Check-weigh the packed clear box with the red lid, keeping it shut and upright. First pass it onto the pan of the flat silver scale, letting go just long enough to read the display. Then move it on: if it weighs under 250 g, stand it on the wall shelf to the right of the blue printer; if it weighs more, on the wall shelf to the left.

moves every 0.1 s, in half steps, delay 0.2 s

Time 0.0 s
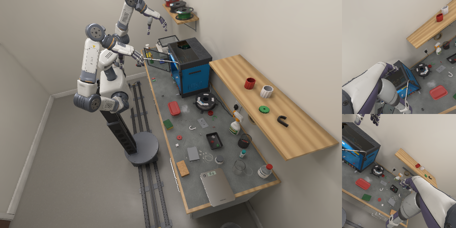C550 R435612436500600500597500526096t515488623i521606624m504606625r487607622l472604602e382628388 L467605516500600500404500474096t515512623i521394624m504394625r487393622l472396602e396619534

hold
Lt500501499i500498499
Lt500508497i500491496m500495498r500498499
Lt499515492i500484491m500490494r500492495l499495497
Lt501520487i500479485m500482487r500485490l499489492
Lt501516487i500484488m500482486r500483488l498483485
Lt499509491i500490490l499487488
Lt499505495m500494495r500492494
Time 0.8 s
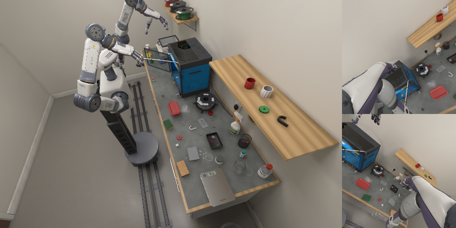C550 R435612436500600500597500526096t515488623i521606624m504606625r487607622l472604602e382628388 L467605516500600500404500474096t516531612i521375612m504376613r487379612l471384594e396619534

Lt500501498r500495495l499496495
Lr500496497l499497496
B500498499
B500492497
B500483494
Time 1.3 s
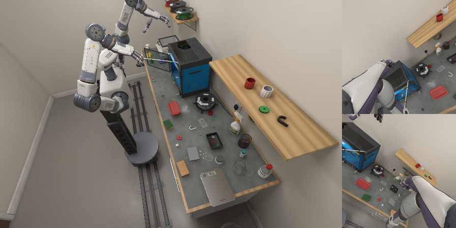C550 R435612436500600500597500526096t515488623i521606624m504606625r487607622l472604602e382628387 L467605516500600500403500474096t515536606i521370607m504370608r487369605l470377585e396619534

B500474491
B500465488
B501458485
B502451482
B502445480
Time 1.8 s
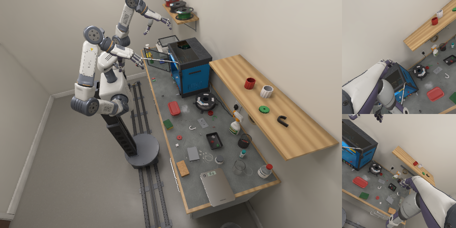C550 R436612420500600500597500523096t515488623i521606624m504606625r487607622l472604602e382628373 L471605498500600500403500477096t515536606i521370607m504370608r487369605l470376585e401619519

B502439478
B504434476
B506430475
B507428474
B508428474
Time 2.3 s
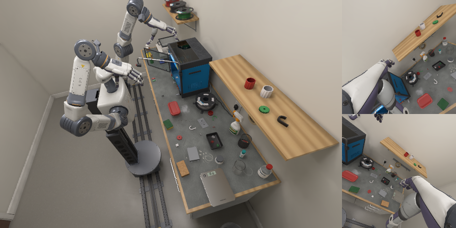C550 R439612388500600500599500516096t515488623i521606624m504606625r487607622l472604602e382628341 L479604463500600500401500484096t515536606i521370607m504370608r487369605l470376585e413619484

B510426473
B512427474
B513428474
B513433475
B513437476
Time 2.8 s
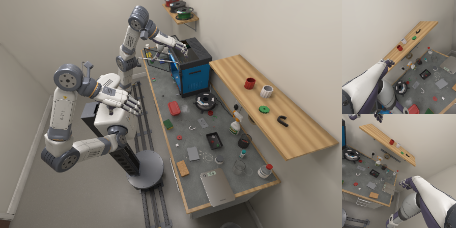C550 R443612344500600500600500506096t515488623i521606624m504606625r487607622l472604602e382628303 L490605415500600500400500494096t515536606i521370607m504370608r487369605l470376585e426619443

B514440478
B514445480
B513453482
B511460485
B509468488
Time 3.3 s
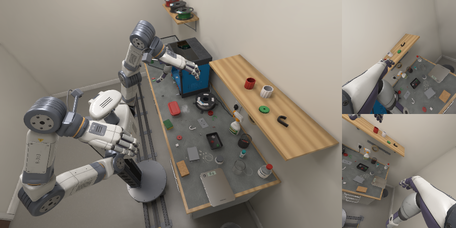C550 R446612307500600500600500498096t515488623i521606624m504606625r487607622l472604602e381628274 L499605375500600500400500502096t515536606i521370607m504370608r487369605l470376585e437619410

B508475491
B506484493
B503492496
hold
hold
